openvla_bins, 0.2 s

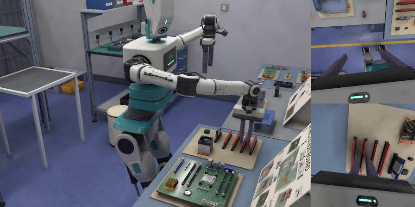R 413 173 1428, 1 92 39, -90 -17 41, 20. L 288 -201 1711, 2 92 40, -36 37 -85, 128. Base. Camera 756, -2 -92 -40

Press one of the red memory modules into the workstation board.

128 128 128 128 128 128 0 128 128 128 128 128 128 255 128 128 128
